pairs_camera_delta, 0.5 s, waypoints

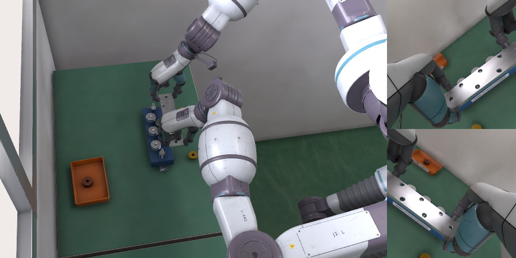R -91 -109 1540, -7 60 79, -95 21 -24, 23, tips 22 28 153, 23 87 155, 9 55 79. L -53 38 1431, -7 61 79, 100 -2 9, 23, tips 22 -28 153, 22 -87 155, 9 -56 79. Camera 1265, 6 -60 -80

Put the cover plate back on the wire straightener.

R: position x=-42 y=+14 z=+4 rotation rx=+0.0 ry=-0.3 rz=-0.3 grip=-15 thumb thumb_x=+1 thumb_y=+17 thumb_z=-4 index index_x=+3 index_y=-18 index_z=-4 middle middle_x=+0 middle_y=+0 middle_z=+0 | L: position x=-42 y=+14 z=+4 rotation rx=+0.0 ry=-0.4 rz=+0.7 grip=-15 thumb thumb_x=+1 thumb_y=-18 thumb_z=-4 index index_x=+2 index_y=+17 index_z=-4 middle middle_x=+0 middle_y=+0 middle_z=+0
